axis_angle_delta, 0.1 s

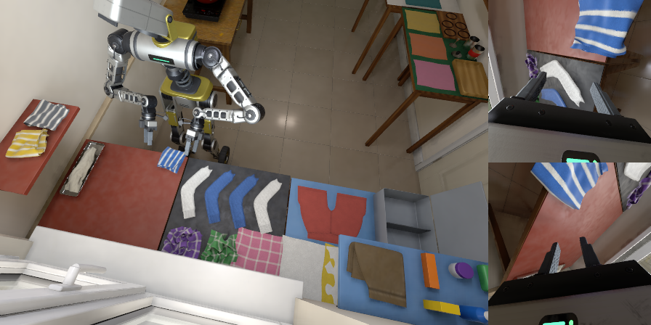R 363 -74 896, 71 3 -70, 43 77 47, 39. L 353 157 880, 74 -10 -66, -65 9 -75, 85. Base. Camera 867 557 1980, -43 -9 -90, -25 97 2

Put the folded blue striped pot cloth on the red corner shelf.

right position: 0.3 -2.1 0.1; rotation: 0.66 -0.05 -0.75 9.3
left position: -0.5 -2.7 -0.1; rotation: 0.05 -0.27 0.96 3.6; gripper: 8.9
base: 0.0 0.0 0.0
